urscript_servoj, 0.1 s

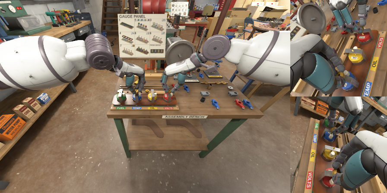R joints 127 58 -89 114 101 -53 -16, 688 -129 105, 1 5 -100, 37 93 5, 9, tips 21 43 153, 33 73 154, 9 72 154. L joints 122 50 -82 121 69 -61 31, 686 47 105, 5 -2 -100, -71 70 -4, 10, tips 22 -43 152, 34 -73 154, 9 -73 153. Torso joints 276. Base. Head 0 43. Camera 261 0 450, 73 0 -68, 0 -100 0
servoj([2.2241, 1.0134, -1.5535, 1.9855, 1.7704, -0.9227, -0.2721]) # right
rq_move(235) # right
set_thumb([0.021, 0.043, 0.153]) # right
set_index([0.033, 0.073, 0.154]) # right
set_middle([0.009, 0.072, 0.154]) # right
servoj([2.1282, 0.8671, -1.4363, 2.1203, 1.2127, -1.0609, 0.5439]) # left
rq_move(234) # left
set_thumb([0.022, -0.043, 0.152]) # left
set_index([0.034, -0.073, 0.154]) # left
set_middle([0.009, -0.073, 0.153]) # left
set_torso([0.276])
set_base([0.000, 0.000, 0.0000])
set_head([0.0014, 0.7503])

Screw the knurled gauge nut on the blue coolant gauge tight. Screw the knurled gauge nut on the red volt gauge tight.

servoj([2.2557, 1.0387, -1.5937, 2.0853, 1.4829, -0.8840, 0.2003]) # right
rq_move(255) # right
set_thumb([0.023, 0.051, 0.151]) # right
set_index([0.033, 0.069, 0.153]) # right
set_middle([0.008, 0.069, 0.152]) # right
servoj([2.1068, 0.8692, -1.4144, 2.0301, 1.4849, -0.9825, 0.0869]) # left
rq_move(255) # left
set_thumb([0.021, -0.050, 0.150]) # left
set_index([0.033, -0.070, 0.153]) # left
set_middle([0.009, -0.071, 0.153]) # left
set_base([0.000, 0.000, -0.0001])
